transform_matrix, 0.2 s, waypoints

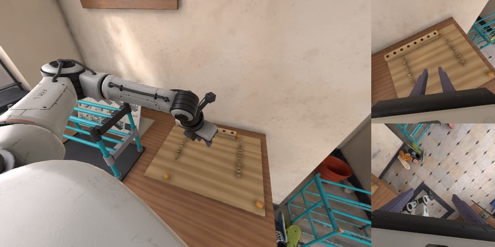R 300 -420 266, 0 0 -100, -57 -82 0, 128. L 491 255 149, 48 1 -88, 2 -100 0, 35. Base. Head 40 40. Camera 135 55 574, 59 49 -64, 64 -77 0
right matrix: 0.821 -0.571 0.003 0.300 -0.571 -0.821 0.001 -0.420 0.001 -0.002 -1.000 0.266; gripper: 0.128
left matrix: 0.878 0.019 0.478 0.491 0.015 -1.000 0.012 0.255 0.478 -0.003 -0.878 0.149; gripper: 0.035
base: 0.000 0.000 0.000
head: 0.699 0.696

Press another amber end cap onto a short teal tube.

right matrix: 0.821 -0.571 0.002 0.300 -0.571 -0.821 0.002 -0.420 0.000 -0.003 -1.000 0.266
left matrix: 0.877 -0.043 0.478 0.488 -0.039 -0.999 -0.017 0.202 0.478 -0.003 -0.878 0.135
head: 0.696 0.696
